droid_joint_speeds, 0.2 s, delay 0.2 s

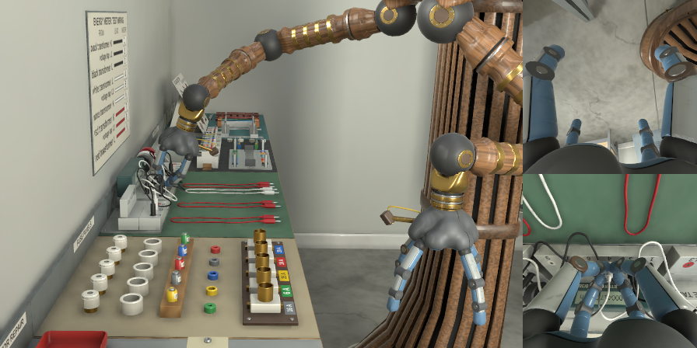R joints 34 78 -110 90 57 -63 22, 786 -143 65, 33 -2 -94, 67 71 22, 6, tips 0 -12 175, 10 0 174, 2 14 177, -17 -2 177. L joints -25 -54 67 129 48 -97 96, 157 598 51, 0 0 -100, 45 -89 0, 195, tips 0 110 179, 110 0 179, 0 -110 179, -110 0 179. Torso joints 459. Base. Camera 550 1700 576, -3 -97 -25, -100 3 3

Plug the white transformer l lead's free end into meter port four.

[0.01, 0.01, 0.01, 0.03, 0.00, -0.02, 0.01, 0.85, 0.000, -0.100, 0.039, 0.129, 0.000, 0.055, 0.000, 0.131, 0.059, -0.131, 0.000, 0.060, 0.01, 0.00, 0.00, 0.00, 0.00, 0.01, -0.01, 0.00, 0.000, 0.000, 0.000, 0.000, 0.000, 0.000, 0.000, 0.000, 0.000, 0.000, 0.000, 0.000, 0.000, 0.000, 0.000, 0.00]
